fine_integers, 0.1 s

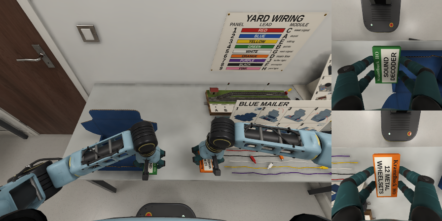R 325 -155 915, 0 0 -100, 0 100 0, 45, tips 19 -31 131, 19 30 131, -19 30 131, -19 -31 131. L 309 66 913, 0 0 -100, 0 100 0, 49, tips 19 32 131, 19 -33 131, -19 -33 131, -19 32 131. Base. Head 1 53. Camera 127 2 1503, 60 1 -80, 2 -100 0
32534,-15543,91489,-77,31391,12,4472,1868,-3054,13079,1857,3038,13112,-1857,3031,13125,-1857,-3053,13109,30912,6572,91346,12,31415,18,4906,1851,3221,13073,1857,-3305,13093,-1857,-3281,13105,-1857,3237,13100,0,0,0,151,9295

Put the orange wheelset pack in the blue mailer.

32516,-15550,91509,-78,31390,22,2985,1868,-2072,12923,1857,1359,12731,-1857,1253,12733,-1857,-1359,12713,30899,6558,91366,13,31413,29,3426,1850,2169,12896,1857,-1699,12794,-1857,-1590,12794,-1857,1555,12712,-343,5202,-1,145,9294
